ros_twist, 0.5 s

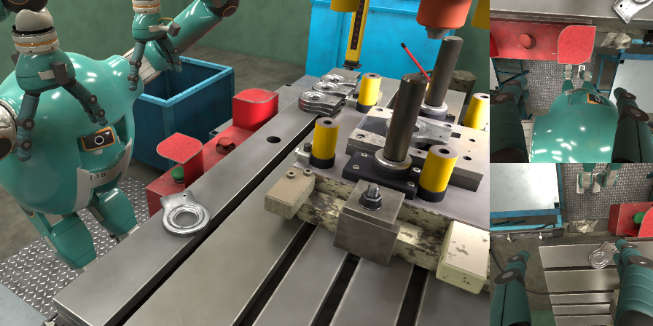R 370 -236 227, 0 0 -100, 0 100 0, 126, tips 0 -75 146, 12 74 147, -12 74 147. L 294 77 220, 0 0 -100, 0 -100 0, 126, tips 0 75 145, 12 -74 147, -12 -74 147. Camera 939 -563 551, -43 71 -56, 85 52 1

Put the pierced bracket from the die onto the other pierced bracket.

right_twist: {linear: {x: 0.000, y: 0.000, z: 0.000}, angular: {x: 0.00, y: 0.00, z: 0.00}}
right_gripper: {position: 0.126}
right_thumb: {thumb_x: 0.000, thumb_y: 0.000, thumb_z: 0.000}
right_index: {index_x: 0.000, index_y: 0.000, index_z: 0.000}
right_middle: {middle_x: 0.000, middle_y: 0.000, middle_z: 0.000}
left_twist: {linear: {x: 0.047, y: 0.061, z: -0.002}, angular: {x: 0.02, y: -0.20, z: 0.00}}
left_gripper: {position: 0.126}
left_thumb: {thumb_x: 0.000, thumb_y: 0.000, thumb_z: 0.000}
left_index: {index_x: 0.000, index_y: 0.000, index_z: 0.000}
left_middle: {middle_x: 0.000, middle_y: 0.000, middle_z: 0.000}
